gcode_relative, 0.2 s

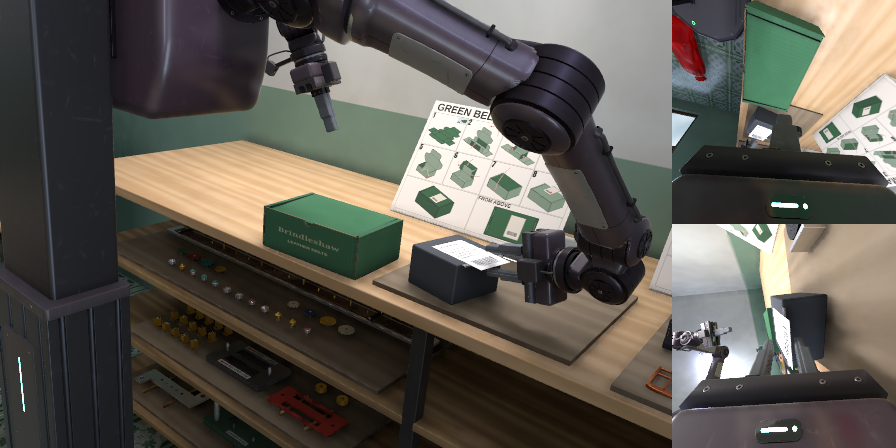R 474 -329 893, 20 94 -26, -6 -25 -97, 30. L 480 58 1052, 11 -40 -91, 96 27 0, 0. Base. Camera -464 -748 1282, 73 60 -33, 65 -75 8

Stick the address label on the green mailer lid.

T1 G91 G1 X0.0 Y-0.4 Z0.2 A0.0 B0.0 C0.0 S0.1
T2 G91 G1 X0.0 Y0.0 Z0.0 A0.0 B0.0 C0.0 S0.2
